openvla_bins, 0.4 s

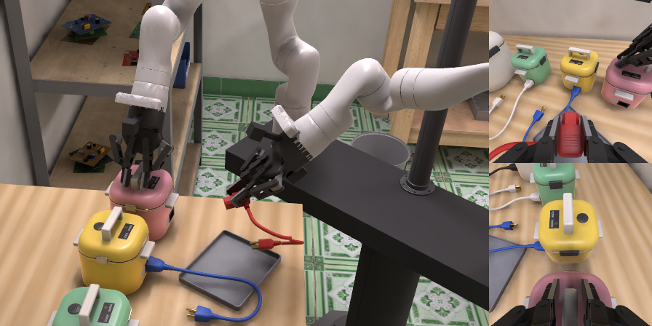R -221 27 1344, -18 98 3, -97 -18 17, 29. L -7 52 1248, -77 62 16, -24 -51 83, 26. Camera 979, 4 -80 -59

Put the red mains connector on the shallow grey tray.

128 128 128 128 128 128 107 140 188 149 128 107 112 0
